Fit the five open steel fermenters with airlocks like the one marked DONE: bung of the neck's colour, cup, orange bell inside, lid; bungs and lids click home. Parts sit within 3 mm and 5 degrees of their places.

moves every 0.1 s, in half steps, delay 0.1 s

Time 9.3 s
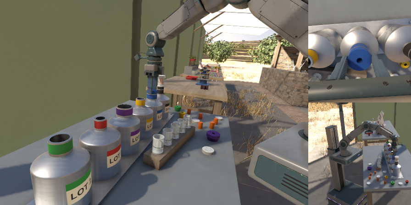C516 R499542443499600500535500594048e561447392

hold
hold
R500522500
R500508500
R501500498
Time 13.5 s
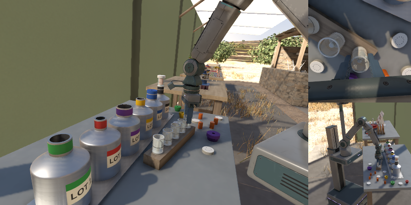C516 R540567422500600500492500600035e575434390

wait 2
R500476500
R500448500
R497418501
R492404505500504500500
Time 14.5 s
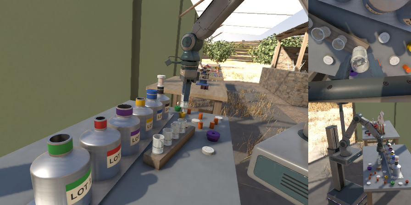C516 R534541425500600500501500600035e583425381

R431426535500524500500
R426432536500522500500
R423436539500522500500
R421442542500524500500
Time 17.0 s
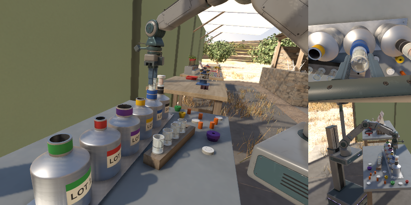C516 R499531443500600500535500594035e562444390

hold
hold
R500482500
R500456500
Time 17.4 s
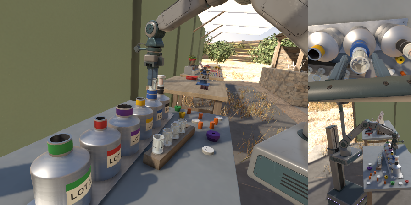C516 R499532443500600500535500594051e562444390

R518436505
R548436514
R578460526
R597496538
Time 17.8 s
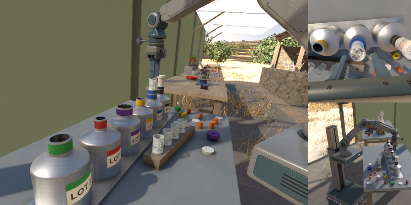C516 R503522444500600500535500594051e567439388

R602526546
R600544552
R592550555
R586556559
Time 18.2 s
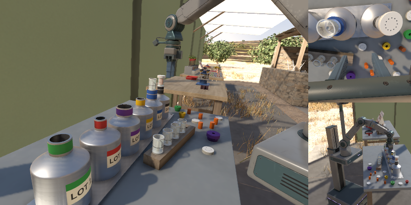C516 R522524453500600500535500594051e576434391

R581560563500500500491
R577564568
R571566571
R564568574
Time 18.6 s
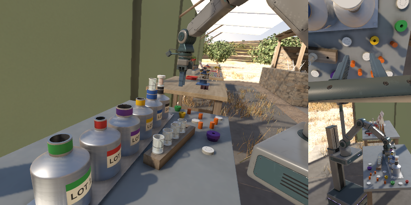C516 R539536465500600500535500594042e581437400

R558570576
R553572580
R549574579
R542576579e504576562
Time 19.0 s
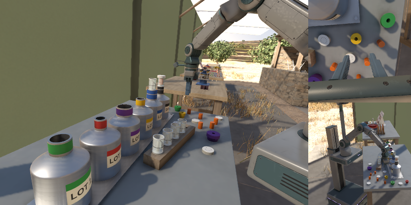C516 R551550481500600500535500594042e583447412

R534572567
R524566550
R514546529
R506522513
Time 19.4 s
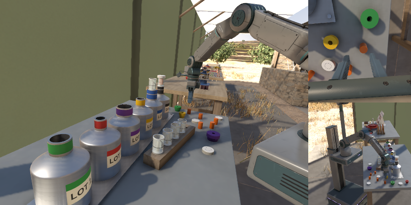C516 R558565494500600500535500594042e585461423

hold
hold
hold
R500520500
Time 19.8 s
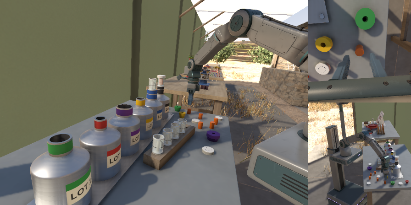C516 R559568496500600500535500594042e585464425

R500540500
R500548500
R500538500
R501522498
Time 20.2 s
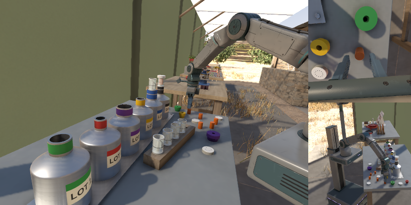C516 R559574496500600500535500594042e584467426

hold
hold
R500498500500500500476
hold
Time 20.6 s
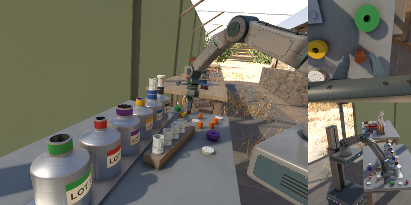C516 R559577496500600500535500594042e584469427

hold
hold
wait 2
R498472499
R495440496
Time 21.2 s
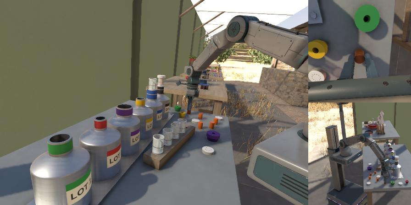C516 R559577496500600500535500594021e584469427

R484408485
R471398474
R456394464
R449400455
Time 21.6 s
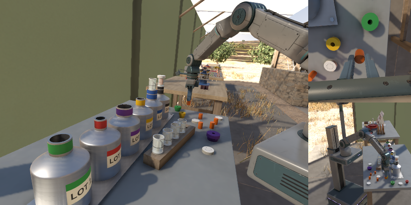C516 R555558492500600501535500594021e584459422

R443408448
R438414444
R433418440
R430422438
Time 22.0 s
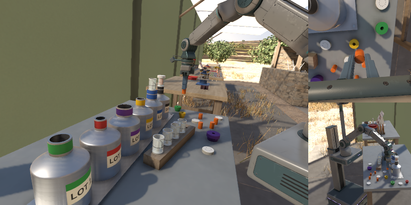C516 R543540482500600501535500594021e581448411

R428428436
R427432435
R423434432
R420438430
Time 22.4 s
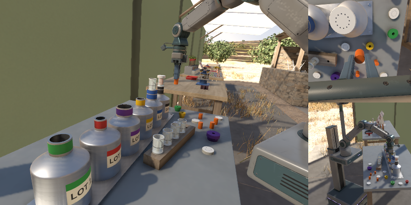C516 R528526469500600500535500594021e578441401

R419444428
R419450428
R417458427e464500460
R419470428
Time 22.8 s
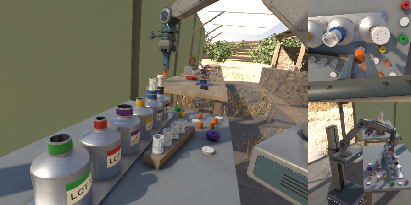C516 R512514454500600500535500594021e573438393

R431496439
R452516458
R476518480
hold
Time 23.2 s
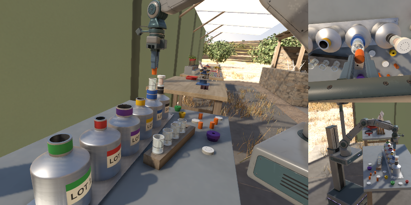C516 R500514443500600500535500594021e566440388

hold
hold
hold
R500514500
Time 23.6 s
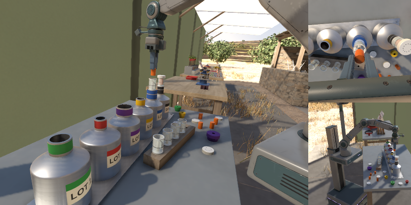C516 R499514443500600500535500594021e566440387

R500528500
R499540502
R499538502
R500534500
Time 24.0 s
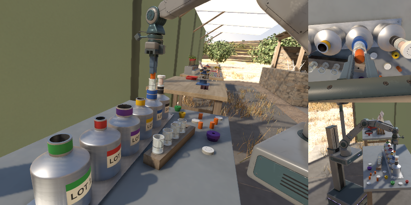C516 R499520443500600500535500594021e565441388

R500526500
R500516500
hold
hold
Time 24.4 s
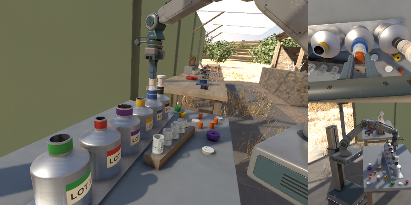C516 R499525443500600500535500594021e564442389

hold
R503500499
hold
hold
R500498500500500500510
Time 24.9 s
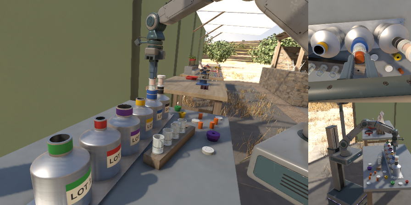C516 R499525443500600500535500594021e564442389

hold
hold
hold
hold
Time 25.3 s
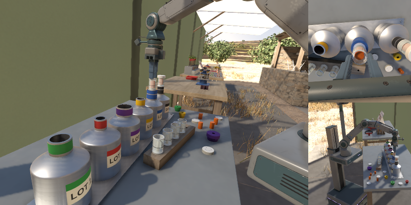C516 R499525443500600500535500594031e564442389

R509478504
R525460508
R557466520
R585492531
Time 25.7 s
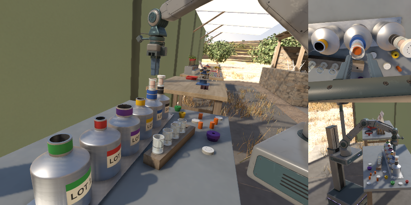C516 R502520444500600500535500594031e566440388

R601516539
R601528537
R600538535
R598542534
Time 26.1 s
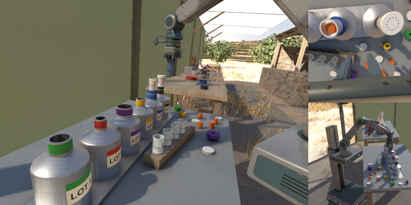C516 R522523451500600500535500594031e575434389

R598546534
R596548535
R594550534
R594552534500500500532
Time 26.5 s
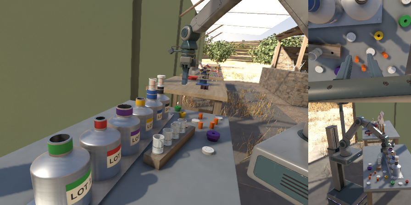C516 R542533458500600500535500594031e583431393

R592554534
R592554534
R592556534
R592556534
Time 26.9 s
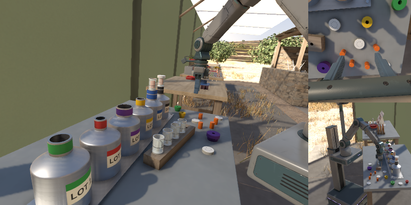C516 R560543465500600500535500594063e589433399

R591558531
R588560532
R588560532e524528544
R588562532
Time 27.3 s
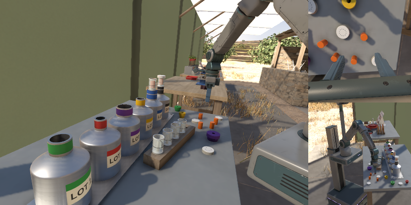C516 R578555471499600500535500594063e595437408

R587564530
R581564529
R566558523
R545548515
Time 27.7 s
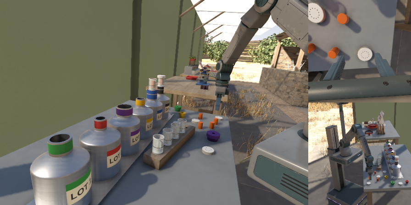C516 R595568477499600500535500594063e602444417

R523528507
hold
hold
hold
